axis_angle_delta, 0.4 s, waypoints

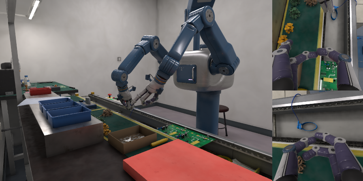R 531 -146 119, -37 -19 -91, -7 98 -17, 0, tips 0 -12 137, 12 1 140, -12 -22 98. L 570 64 197, 10 -56 -82, -99 -4 -10, 29, tips 0 6 126, 12 -74 147, -12 -6 129. Camera 1102 716 394, -58 -80 -15, -81 59 -1

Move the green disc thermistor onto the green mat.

right position: 5.3 3.5 -0.5; rotation: -0.69 -0.63 0.37 9.4; thumb: 0.0 0.3 -0.1; index: 0.0 -0.6 -0.4; middle: 0.0 0.0 0.0
left position: 0.0 0.0 0.0; gripper: 2.9; thumb: 0.0 0.0 0.0; index: 0.0 0.0 0.0; middle: 0.0 0.0 -0.1
